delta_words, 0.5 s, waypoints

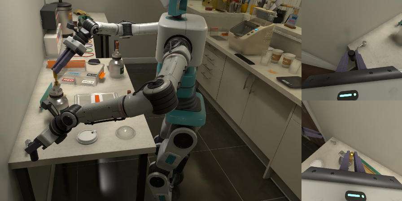R -411 471 1047, -56 68 -46, -63 0 77, 17. L -399 633 696, -70 70 16, 23 0 97, 26. Base. Camera 1521, 4 50 86, 100 -7 0

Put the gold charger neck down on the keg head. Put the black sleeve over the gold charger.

R down 7 away 1 tipaway 0 close 4 L right 0 close 4 B500500500
